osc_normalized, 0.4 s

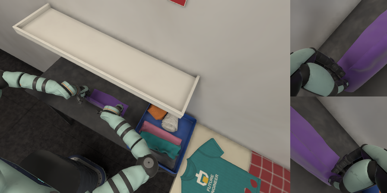R 541 -119 875, -11 0 -99, 99 -1 -11, 0, tips 14 35 102, 17 48 104, 3 48 104. L 542 113 875, -11 0 -99, -99 0 11, 0, tips 14 -35 102, 18 -48 104, 3 -48 104. Base. Camera 274 -325 1776, 45 11 -89, 45 -88 12

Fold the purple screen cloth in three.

[0.134, 0.002, 0.045, 0.006, 0.141, 0.000, 1.00, 0.000, 0.000, 0.000, 0.000, 0.000, 0.000, 0.000, 0.000, 0.000, 0.124, -0.001, 0.046, -0.008, 0.143, 0.000, 1.00, 0.000, 0.000, 0.000, 0.000, 0.000, 0.000, -0.001, 0.007, -0.003, 0.000, 0.000, 0.000]
